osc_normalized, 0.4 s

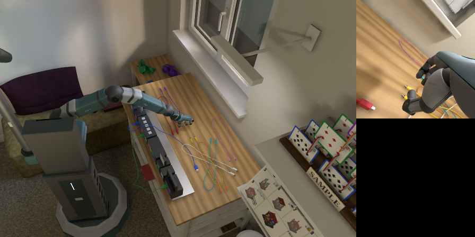R 149 -739 892, -1 -9 -100, 12 -99 9, 18, tips 17 23 107, 17 70 108, 6 43 74. Base. Camera -1047 -469 2351, 65 -12 -75, -13 -99 4

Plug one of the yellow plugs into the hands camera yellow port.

[-0.311, -0.134, -0.342, 0.029, 0.019, -0.082, 0.70, -0.003, 0.009, -0.001, 0.001, -0.014, 0.002, 0.000, 0.000, 0.000, 0.000, 0.000, 0.000]
